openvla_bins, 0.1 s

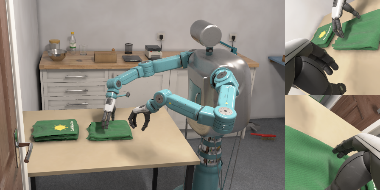R -184 155 1832, -6 94 32, -26 30 -92, 96, tips 15 -12 123, 21 105 124, 4 106 126. L -17 153 1597, -13 91 39, 87 30 -40, 30, tips 15 -24 124, 21 -69 125, 4 -69 125. Base. Camera 856, 5 -94 -35

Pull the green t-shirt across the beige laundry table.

128 130 129 128 125 127 255 128 128 128 128 128 128 128 128 128 128 128 128 128 128 128 80 128 128 128 128 128 128 128 128 128 128 128 128
